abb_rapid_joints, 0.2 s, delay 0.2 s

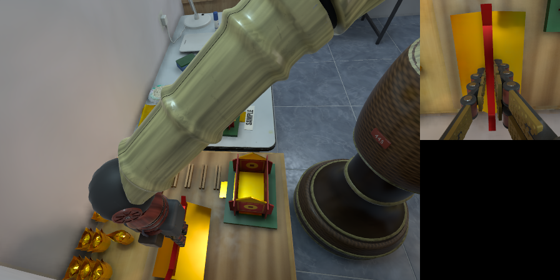R joints -8 59 17 50 0 53 -63, 810 106 83, 0 1 -100, -94 34 0, 11. Torso joints 264. Base. Camera 691 246 605, -3 -59 -80, -96 23 -13
MoveAbsJ [-7.6,58.9,16.7,50.4,0.4,53.3,-62.5], vmax, fine, tool0;
g_MoveTo 11.0;
Set_torso [263.7];
Set_base [0.0,0.0,0.0];

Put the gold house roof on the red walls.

MoveAbsJ [-7.2,48.4,17.4,57.3,0.5,56.3,-62.6], vmax, fine, tool0;
g_MoveTo 0.4;
Set_base [0.3,0.0,0.0];
